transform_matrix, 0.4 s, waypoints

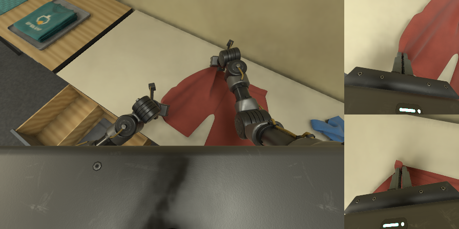R 716 -259 217, 56 -4 -83, -8 -100 -1, 6. L 431 54 245, 49 -16 -86, -26 -97 3, 4. Base. Head 0 66. Camera 109 0 876, 41 0 -91, 0 -100 0
right matrix: 0.826 -0.080 0.558 0.716 -0.069 -0.997 -0.040 -0.259 0.559 -0.005 -0.829 0.217; gripper: 0.006
left matrix: 0.832 -0.260 0.490 0.431 -0.207 -0.965 -0.160 0.054 0.514 0.031 -0.857 0.245; gripper: 0.004
base: 0.000 0.000 0.000
head: 0.000 1.151

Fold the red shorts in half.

right matrix: 0.805 -0.080 0.588 0.702 -0.065 -0.997 -0.047 -0.279 0.590 0.000 -0.808 0.236; gripper: 0.007
left matrix: 0.834 -0.271 0.481 0.407 -0.199 -0.960 -0.196 0.019 0.515 0.068 -0.855 0.276; gripper: 0.000
head: 0.001 1.150
